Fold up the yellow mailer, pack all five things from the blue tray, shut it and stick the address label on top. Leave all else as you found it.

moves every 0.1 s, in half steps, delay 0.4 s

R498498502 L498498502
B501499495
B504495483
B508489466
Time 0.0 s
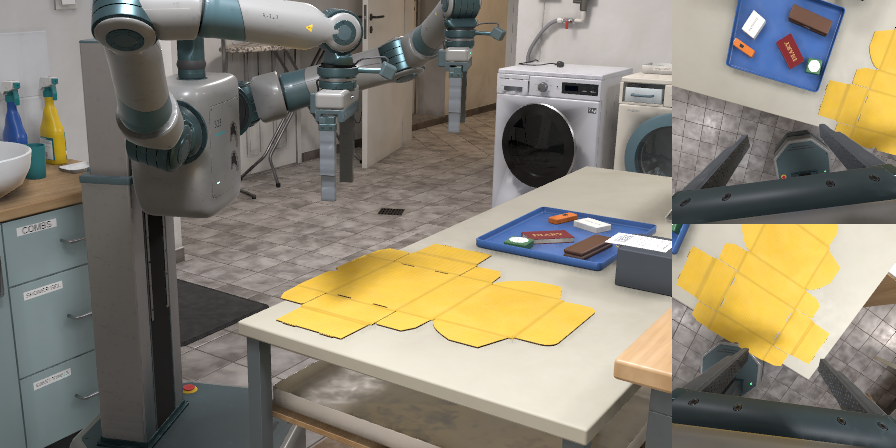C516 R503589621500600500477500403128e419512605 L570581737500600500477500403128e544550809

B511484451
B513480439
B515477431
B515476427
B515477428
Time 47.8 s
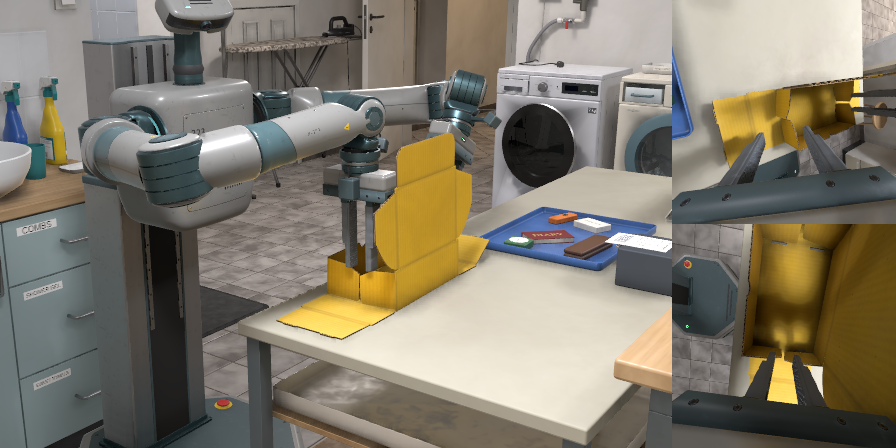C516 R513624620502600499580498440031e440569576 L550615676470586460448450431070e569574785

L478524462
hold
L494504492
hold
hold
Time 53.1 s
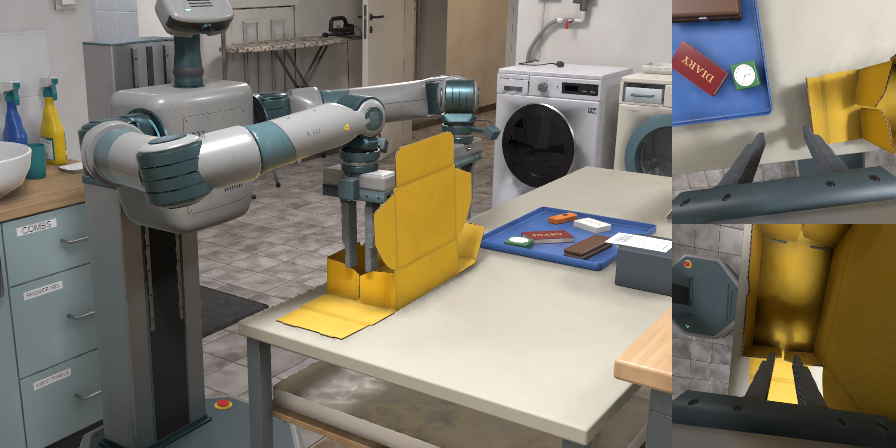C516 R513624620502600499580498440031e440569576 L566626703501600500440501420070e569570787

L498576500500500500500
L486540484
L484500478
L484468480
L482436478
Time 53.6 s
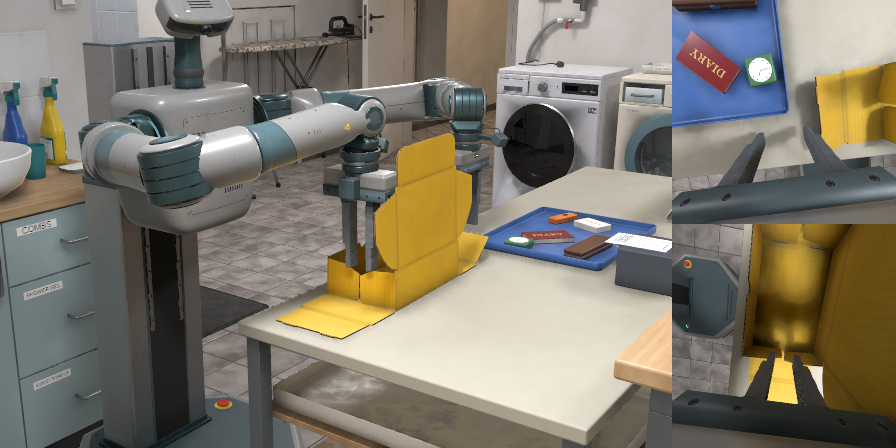C516 R513624621502600499580498440031e441569576 L572634711500600500440500420070e567574795

L476410472
L468402460e507450452
L463402450e507446440
L455414438e507448428
L449422429e505452418
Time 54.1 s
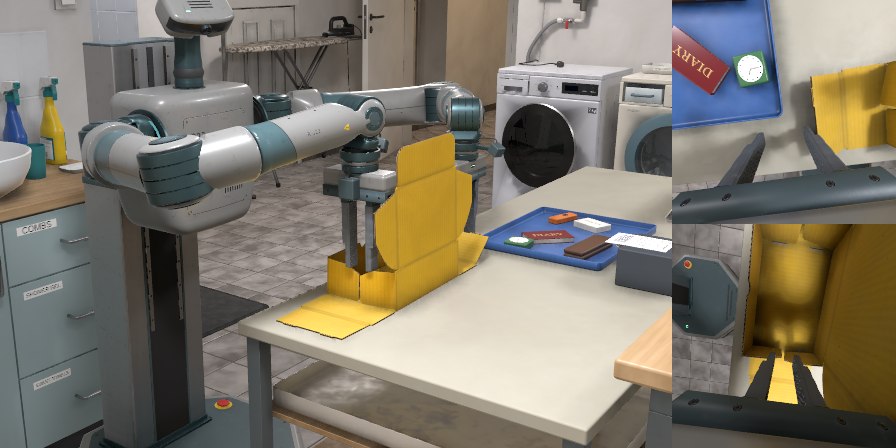C516 R513624620502600500580498440031e440569576 L570635708500600500440500420070e568574792

L441432419
L437444415498500502500
L447468425488500510500
L463490442476500518500
L476508460466500524500
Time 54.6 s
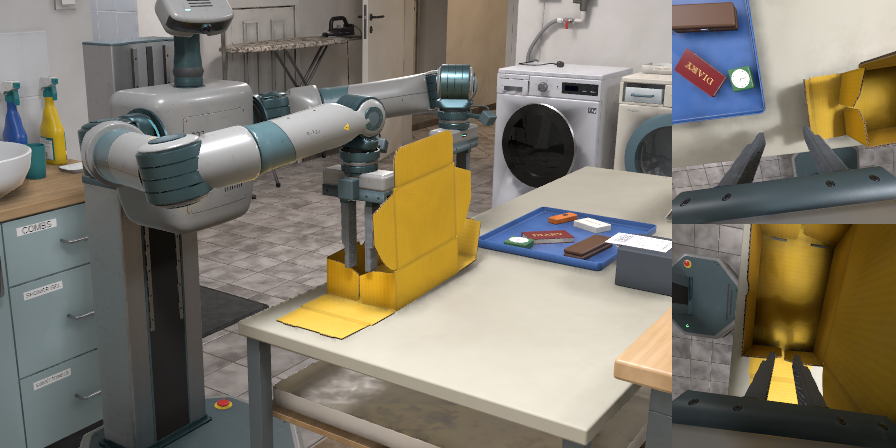C516 R513624620502600499580498440032e440569576 L562617698500600500440501420069e569565781

L484516468462500528500
L486516468462500528500
L486514466462500528500
L484512466462500528500e497554556
L484512466462500528500
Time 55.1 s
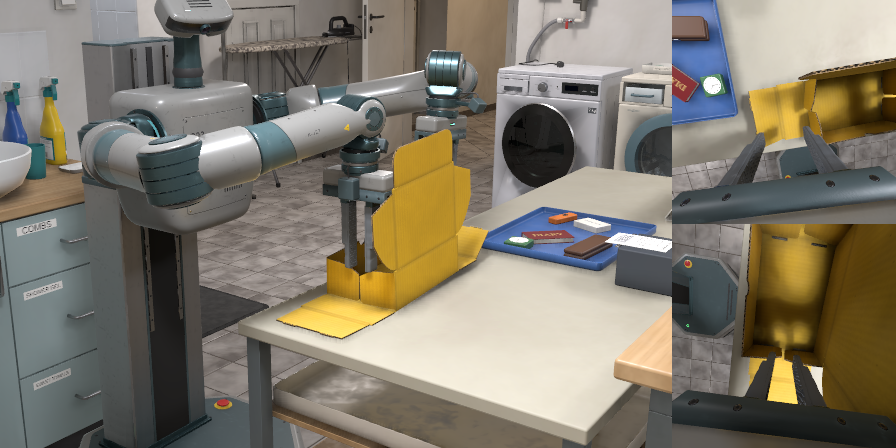C516 R513624620501600499580499441031e441569576 L553611685494599492441489420070e569563772

L486514464462500526500
L486516460466498526500
L485524450470498522500
L483534442476500518500
L477538440484500512500
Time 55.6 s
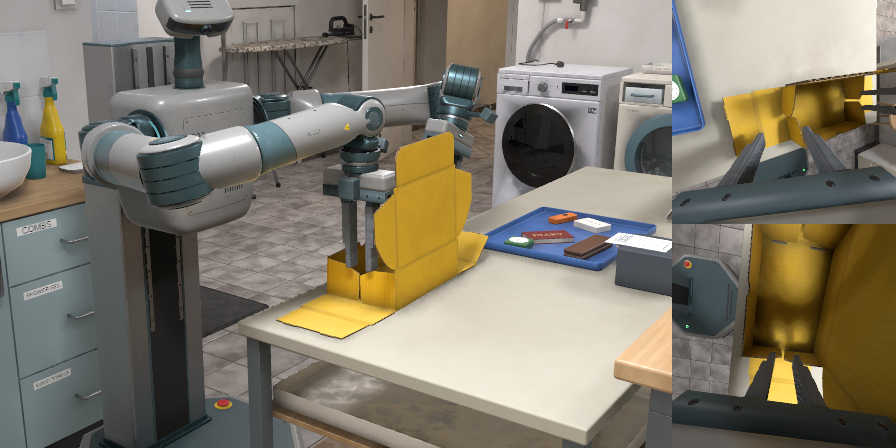C516 R513624620502600499580498441031e441569576 L550615678475591467446458427070e570574783

L473536446
L478524462
hold
L494504492
hold
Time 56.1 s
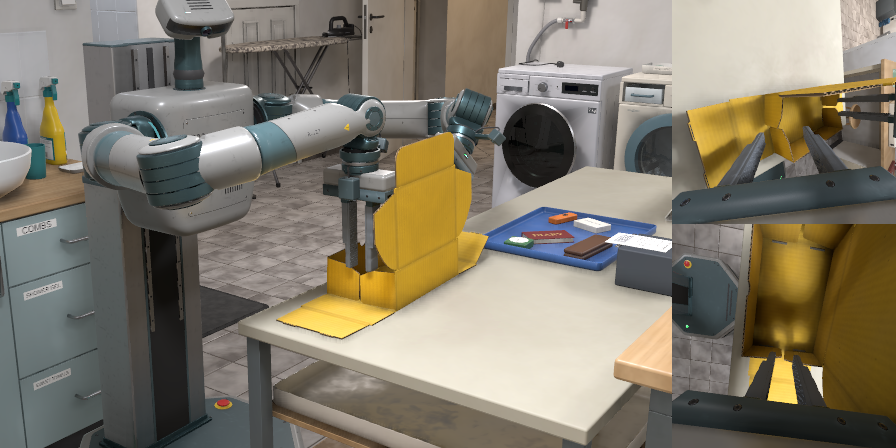C516 R513624620502600499580498441031e440569576 L547620669463578450453438437070e569585785

hold
hold
L516494542510500492500
L535488586520500484500
L553482625530500476500
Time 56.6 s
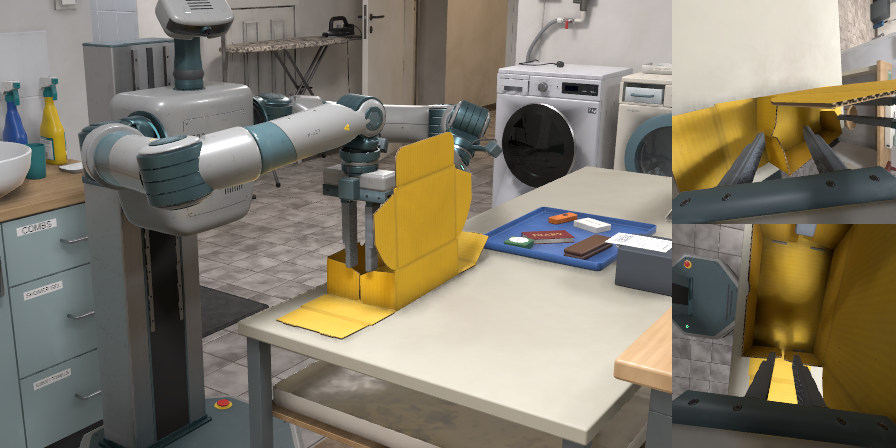C516 R513624620502600499580498441031e440569576 L545623664462577449454436438070e570587782

L559482639534500474500
Re502512500 L561492631536500472500e489450550
L563502621540500472500
L565510609542500470500
L567516601542500470500
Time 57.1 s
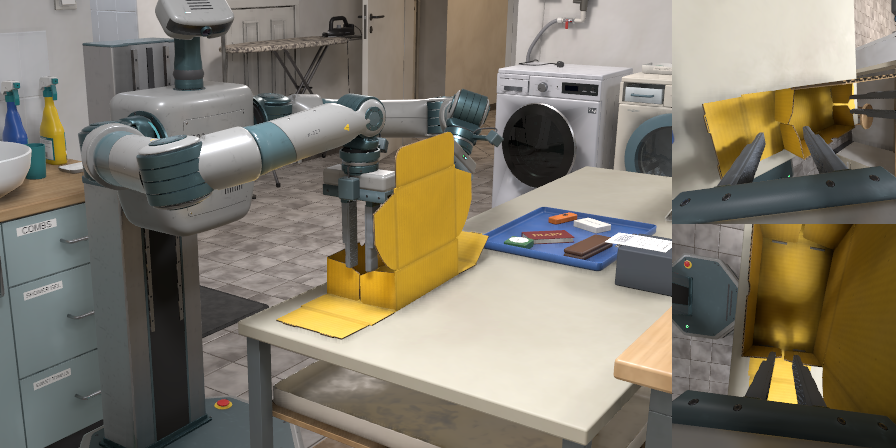C516 R513624620502600499580498441031e440569576 L550622677469585457449447432070e569584787

L569518597544500468500
L567526591542500470500
L553550573534500476500
L535574548524500482500e500514502
L516568526
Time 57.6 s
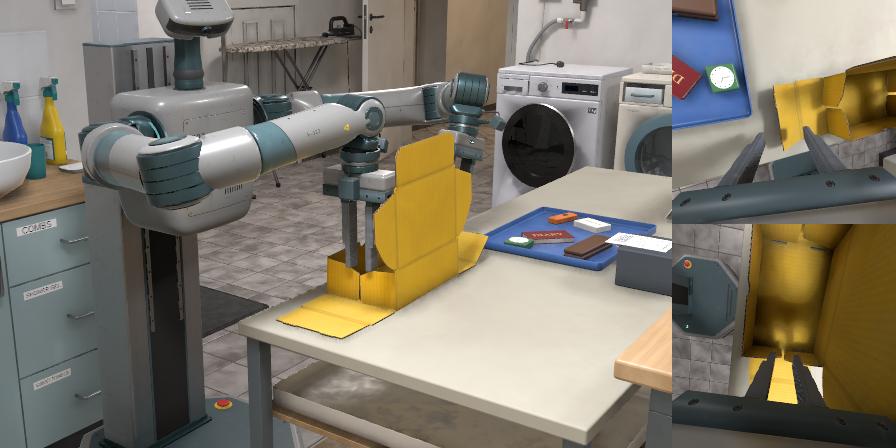C516 R513624620502600500580498441031e440570576 L563623700486597480442476422070e567576795

L506544510
hold
hold
hold
L498498500
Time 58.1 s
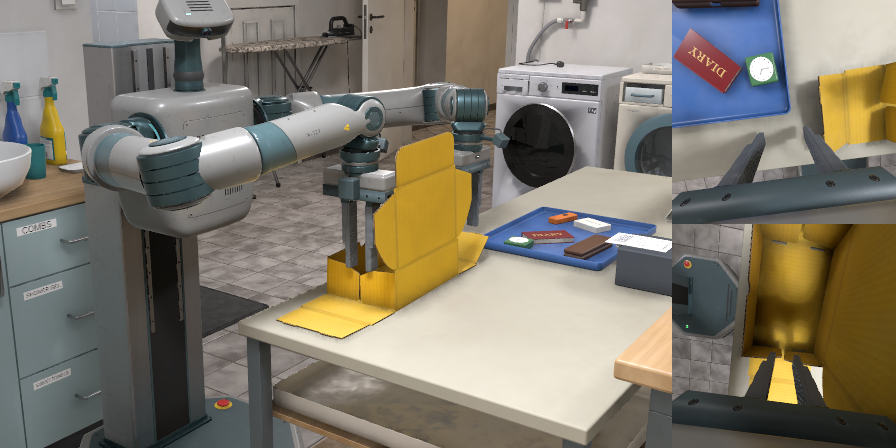C516 R513624620502600499580498441031e440570576 L572634712500600499441499420070e567576796

L498508500502500500500
L496524498
L496534496
L494534494502500500500
L492524490
L488514486
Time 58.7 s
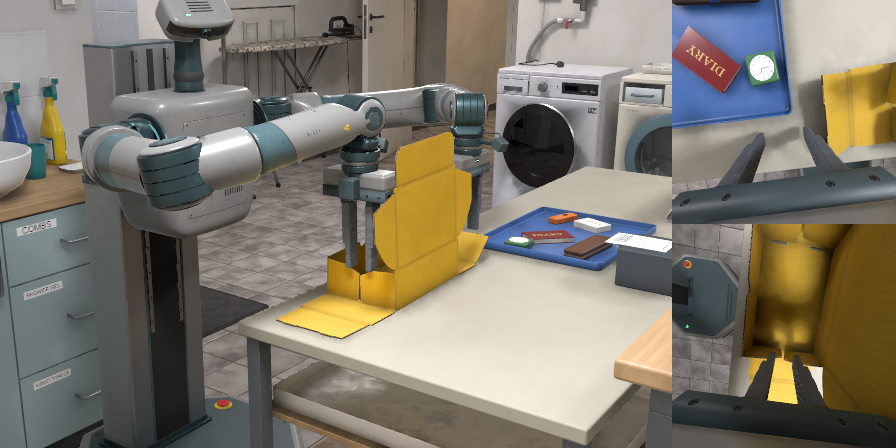C516 R513624620502600499580498441031e441570576 L572635712500600499441500420070e567576796

L488506484
L486506484
L488500484
L490490488
L492476492
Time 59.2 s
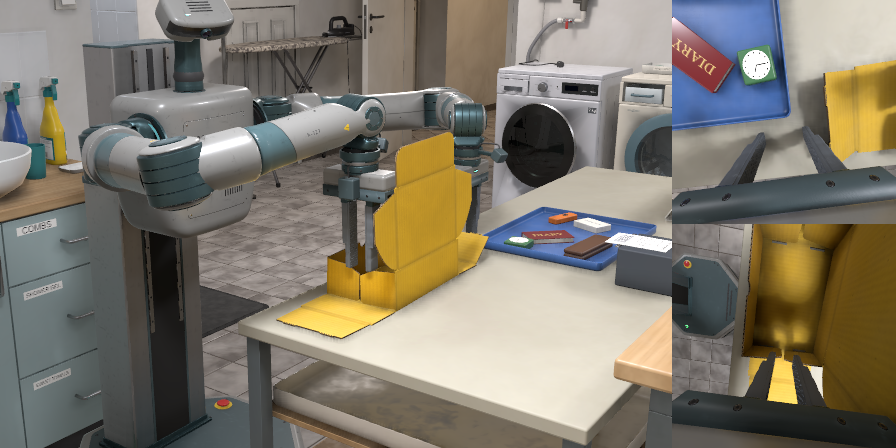C516 R513624621502600499580498441031e441570576 L572640711500600500441500419068e567579795

L494460492
L490450488
L486444482
L480442476
L474440468
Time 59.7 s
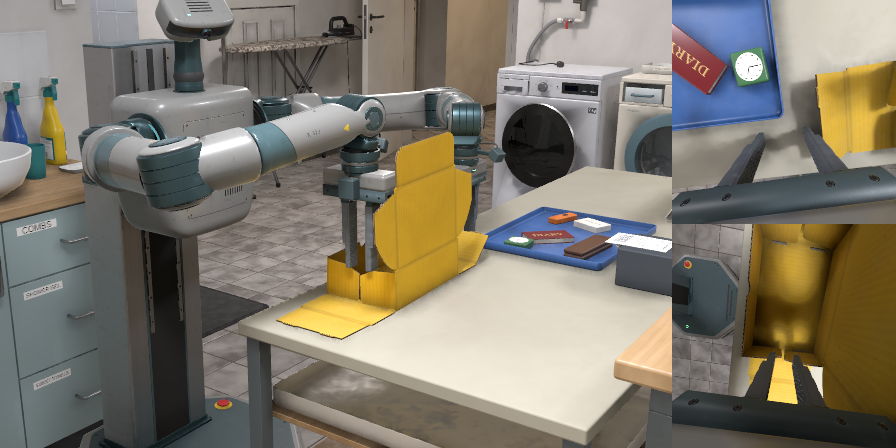C516 R513624620502600500580498441031e440570576 L570639709500600500441500420070e568578793

L478444474
L494448492e500472486
L516478522e496490516
L537524550e489510552
L539572556
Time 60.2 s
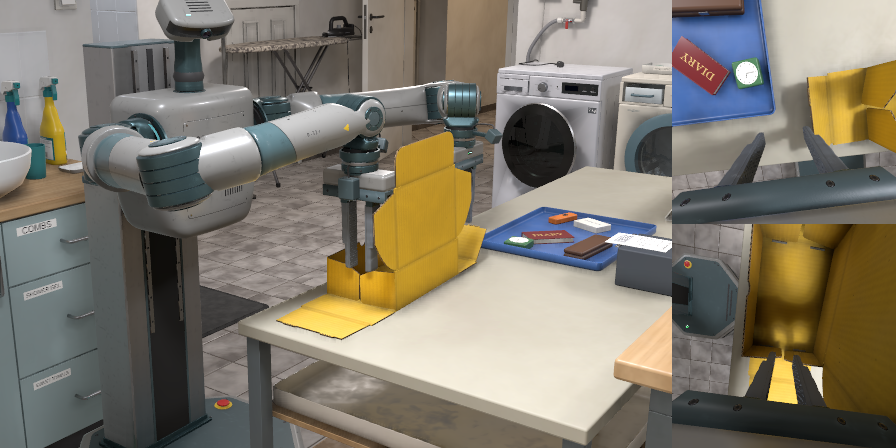C516 R513624620502600499580498441031e440570576 L567628705500600500440500420070e568574789

L528600540
L506590512
L490558490
L484518480
L484484480
